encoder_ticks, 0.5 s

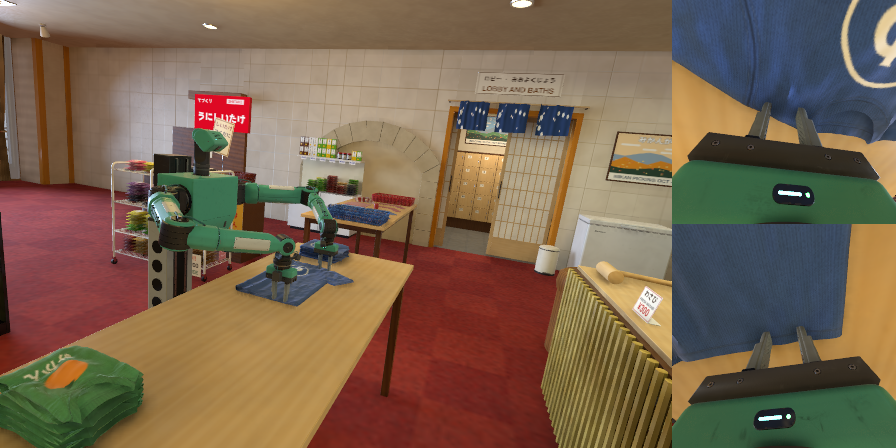R joints 84 41 -94 93 -95 82 -38, 627 -224 15, 0 0 -100, 100 -1 0, 38. L joints 92 39 -106 92 91 -76 -38, 632 215 14, 0 1 -100, -100 2 0, 37. Torso joints 548. Base. Camera 1246 -1415 593, -33 92 -20, 93 35 10
3006,2519,980,3104,968,2986,1619,38,3097,2489,847,3090,3083,1183,1611,37,548,0,0,2048

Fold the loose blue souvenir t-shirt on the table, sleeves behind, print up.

3005,2523,979,3112,967,2985,1624,24,3096,2494,846,3098,3082,1184,1615,24,548,0,0,2048
